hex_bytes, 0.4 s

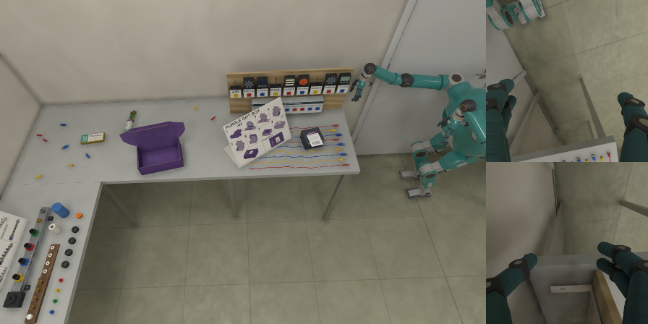R 723 1585 1595, -21 98 -1, 3 0 -100, 76, tips 0 -47 145, 12 46 147, -12 46 147. L 1109 1453 1125, -9 100 0, -32 -3 -95, 126, tips 0 75 145, 12 -74 146, -12 -74 146. Base. Camera 1646, -3 83 55, 100 4 0

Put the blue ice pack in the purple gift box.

7F97D1802800800800B028008AC801800747801800750800800800800800800800000800800800800800800800800800800800800
